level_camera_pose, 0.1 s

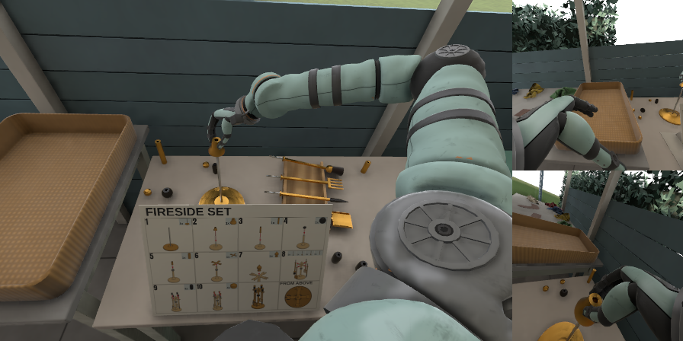R -83 410 480, -31 93 -20, -66 -6 74, 16, tips 13 24 104, 19 52 105, 5 54 105. L -549 291 27, 57 77 30, 47 0 -88, 81, tips 13 10 103, 18 -89 104, 3 -90 105. Base. Head -39 44. Camera 701, 4 73 68, 100 -5 0
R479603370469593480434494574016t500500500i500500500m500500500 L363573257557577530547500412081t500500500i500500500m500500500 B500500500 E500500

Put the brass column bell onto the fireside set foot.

R479613370469593480434494575002t502519494i499489496m500491496
